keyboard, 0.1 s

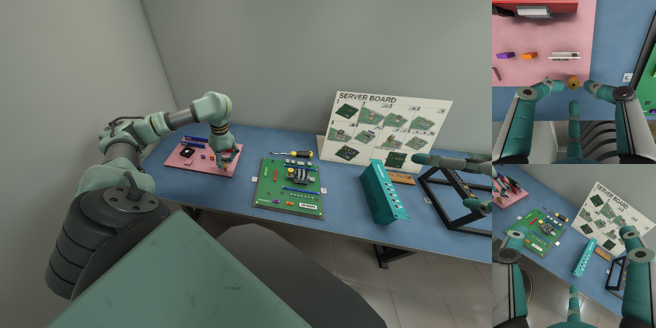R 368 202 182, -6 60 80, 99 11 -1, 142, tips 0 -82 147, 71 41 147, -71 41 147. L -90 493 459, 0 100 -1, 95 0 30, 35, tips 0 25 146, 22 -13 146, -22 -13 147. Base. Head 38 48. Camera 575, 0 75 66, 100 0 0

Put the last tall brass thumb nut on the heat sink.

L> f5
